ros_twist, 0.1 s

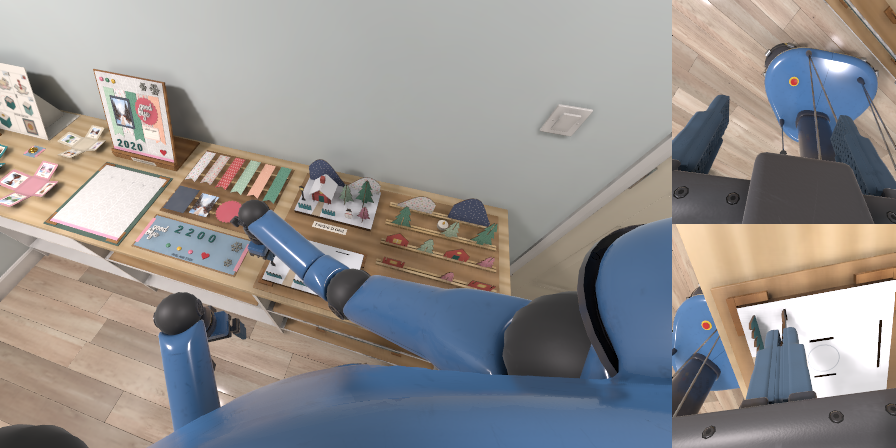R 530 101 103, 0 3 -100, 87 -49 -1, 3. L 299 232 156, 0 -1 -100, 0 -100 1, 94. Base. Camera 98 -16 899, 53 -12 -84, -22 -98 0

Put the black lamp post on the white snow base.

right_twist: {linear: {x: 0.018, y: -0.014, z: 0.000}, angular: {x: 0.00, y: 0.00, z: 0.00}}
right_gripper: {position: 0.000}
left_twist: {linear: {x: 0.000, y: 0.000, z: 0.000}, angular: {x: 0.00, y: 0.00, z: 0.00}}
left_gripper: {position: 0.094}
cmd_vel: {linear: {x: 0.000, y: 0.000}, angular: {z: 0.00}}
